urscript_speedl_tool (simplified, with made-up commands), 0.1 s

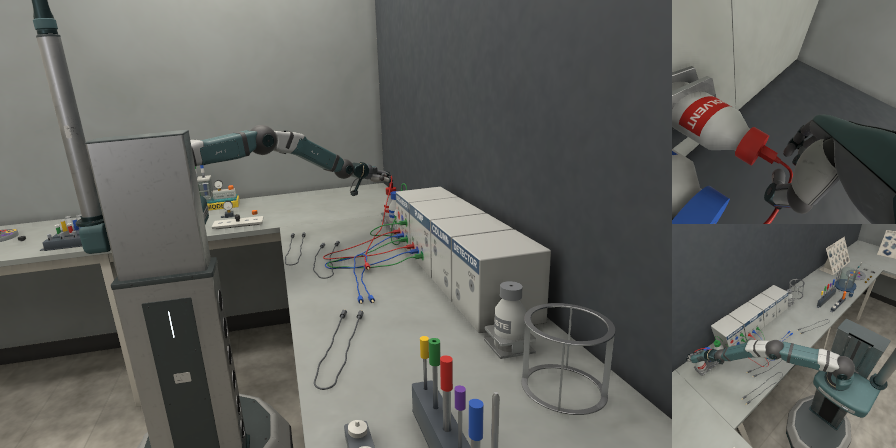R 201 408 1842, 95 31 -6, 6 0 100, 13, tips 18 27 107, 17 66 108, 6 43 73. Base. Camera 588, -2 30 95, 100 8 0

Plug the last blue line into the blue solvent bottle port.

speedl(in_tool([-0.007, 0.001, -0.043, -0.04, 0.00, -0.01]), a=5)
rq_move(225)
set_thumb([0.000, 0.000, 0.000])
set_index([0.003, -0.012, -0.001])
set_middle([0.000, 0.000, 0.000])
set_base([0.000, 0.000, 0.00])
